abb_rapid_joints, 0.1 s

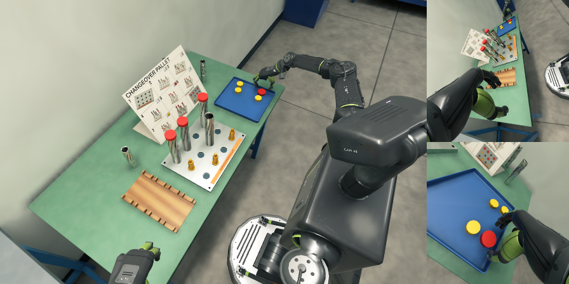R joints 76 78 -103 52 137 -41 -57, 454 -642 55, -1 -1 -100, 99 15 -1, 63, tips 15 8 124, 23 85 125, 7 86 125, -10 40 66, -22 39 60. L joints 65 88 -36 102 123 -92 -43, 353 386 337, 0 0 -100, -42 91 0, 52, tips 15 -14 124, 24 -80 125, 6 -80 125, -10 -40 66, -22 -39 59. Torso joints 447. Base. Camera 194 352 977, 28 -48 -83, -86 -50 0
T_ROB_R: MoveAbsJ [75.7,77.7,-102.8,52.1,137.4,-41.1,-57.0], vmax, fine, tool0;
T_ROB_R: g_MoveTo 62.5;
T_ROB_R: Set_thumb [15.1,8.0,124.1];
T_ROB_R: Set_index [23.4,85.4,125.2];
T_ROB_R: Set_middle [6.7,85.6,124.9];
T_ROB_R: Set_ring [-9.9,40.1,66.0];
T_ROB_R: Set_little [-21.5,39.3,59.6];
T_ROB_L: MoveAbsJ [65.1,88.1,-36.3,102.1,123.3,-91.9,-42.7], vmax, fine, tool0;
T_ROB_L: g_MoveTo 51.6;
T_ROB_L: Set_thumb [15.0,-13.5,124.5];
T_ROB_L: Set_index [23.6,-79.9,125.2];
T_ROB_L: Set_middle [6.1,-80.3,125.0];
T_ROB_L: Set_ring [-9.6,-40.4,66.3];
T_ROB_L: Set_little [-21.6,-39.3,59.5];
Set_torso [447.4];
Set_base [0.0,0.0,0.0];

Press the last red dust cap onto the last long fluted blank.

T_ROB_R: MoveAbsJ [75.8,77.8,-102.9,52.5,137.2,-41.0,-56.7], vmax, fine, tool0;
T_ROB_R: g_MoveTo 62.2;
T_ROB_R: Set_thumb [15.2,8.0,124.1];
T_ROB_R: Set_index [23.4,85.6,125.2];
T_ROB_R: Set_middle [6.0,85.1,124.9];
T_ROB_R: Set_ring [-9.9,40.0,66.0];
T_ROB_R: Set_little [-21.4,39.4,59.7];
T_ROB_L: g_MoveTo 52.0;
T_ROB_L: Set_thumb [15.1,-13.2,123.7];
T_ROB_L: Set_index [23.3,-80.0,124.7];
T_ROB_L: Set_middle [6.7,-80.6,125.6];
T_ROB_L: Set_ring [-9.6,-40.4,66.4];
T_ROB_L: Set_little [-21.5,-39.3,59.5];
Set_base [0.0,-0.1,0.0];
